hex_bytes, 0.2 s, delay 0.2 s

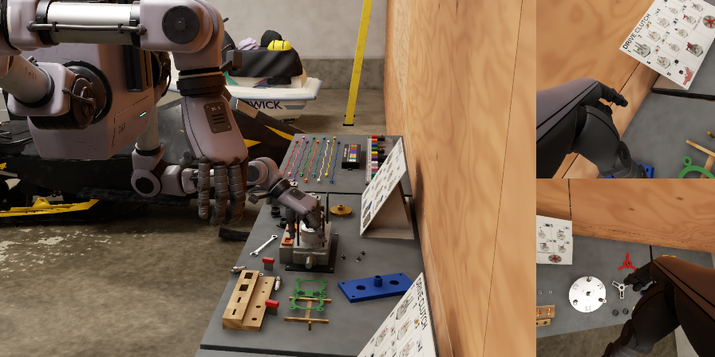R -93 301 819, -35 89 29, 61 46 -65, 96, tips 15 -12 123, 26 105 124, 5 106 125, -16 106 122, -40 102 103. L 95 715 1536, 28 96 -3, -75 23 62, 71, tips 15 12 123, 26 -105 124, 5 -43 74, -11 -40 66, -27 -38 60. Base. Camera 1753, -1 33 94, 100 2 0

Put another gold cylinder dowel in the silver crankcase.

80080080080080080000080080080080080080080080080080080080080080080080080080080080080042580080080080080080080080080080080080080080080083D66F802
